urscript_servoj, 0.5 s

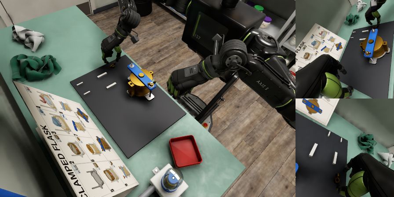R joints 106 57 -104 122 60 -80 86, 475 -238 953, -1 0 -100, 95 -30 -1, 20, tips 15 22 125, 15 71 125, 6 44 74, -10 40 66, -22 39 60. L joints 97 52 -66 111 94 -80 17, 450 152 1096, 1 0 -100, -72 69 0, 20, tips 15 -22 124, 15 -71 126, 6 -43 74, -10 -41 66, -22 -39 60. Torso joints 371. Base. Camera 815 365 1618, -41 -40 -82, -76 64 7
servoj([1.8449, 0.9922, -1.8204, 2.1278, 1.0487, -1.4029, 1.4981]) # right
rq_move(201) # right
set_thumb([0.015, 0.022, 0.125]) # right
set_index([0.015, 0.071, 0.125]) # right
set_middle([0.006, 0.044, 0.074]) # right
set_ring([-0.010, 0.040, 0.066]) # right
set_little([-0.022, 0.039, 0.060]) # right
servoj([1.6851, 0.9159, -1.1485, 1.9381, 1.6327, -1.3997, 0.3037]) # left
rq_move(202) # left
set_thumb([0.015, -0.022, 0.124]) # left
set_index([0.015, -0.071, 0.126]) # left
set_middle([0.006, -0.043, 0.074]) # left
set_ring([-0.010, -0.041, 0.066]) # left
set_little([-0.022, -0.039, 0.060]) # left
set_torso([0.371])
set_base([0.000, 0.000, 0.0000])

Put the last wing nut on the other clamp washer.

servoj([1.7754, 0.9944, -1.8462, 2.1335, 0.9644, -1.3669, 1.5382]) # right
rq_move(200) # right
set_thumb([0.015, 0.022, 0.124]) # right
set_index([0.015, 0.072, 0.125]) # right
set_middle([0.007, 0.044, 0.075]) # right
set_little([-0.021, 0.039, 0.060]) # right
rq_move(203) # left
set_thumb([0.016, -0.023, 0.125]) # left
set_middle([0.006, -0.044, 0.074]) # left
set_ring([-0.010, -0.040, 0.065]) # left
set_little([-0.021, -0.039, 0.059]) # left
set_base([0.000, 0.000, 0.0004])
